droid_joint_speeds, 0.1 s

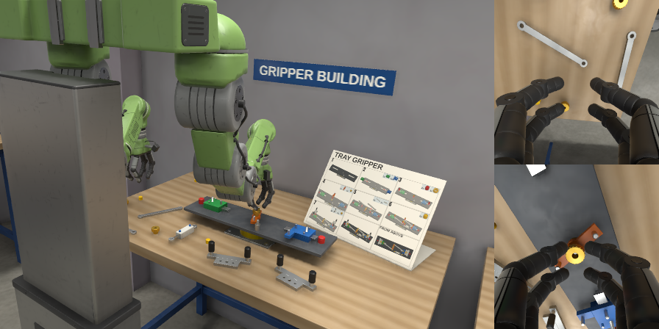R joints -19 27 17 65 126 140 168, 571 -26 967, -1 0 -100, 92 -38 -1, 19, tips 19 -17 147, 18 17 147, -18 16 147, -18 -18 147. L joints 30 -12 59 71 106 164 81, 428 398 1009, 0 0 -100, -100 -9 0, 30, tips 19 23 146, 18 -23 146, -18 -23 146, -18 23 147. Torso joints 817. Base. Camera -523 -667 1534, 80 51 -32, 54 -84 4

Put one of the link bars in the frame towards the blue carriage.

[0.00, -0.01, 0.13, -0.02, -0.16, 0.21, -0.16, 0.86, 0.000, 0.000, 0.000, 0.000, -0.014, -0.002, 0.000, 0.000, 0.000, 0.000, 0.000, 0.000, 0.00, 0.00, 0.00, 0.00, 0.00, 0.00, 0.00, 0.77, 0.000, 0.000, 0.000, 0.000, 0.000, 0.000, 0.000, 0.000, 0.000, 0.000, 0.000, 0.000, 0.000, 0.000, 0.000, 0.00]
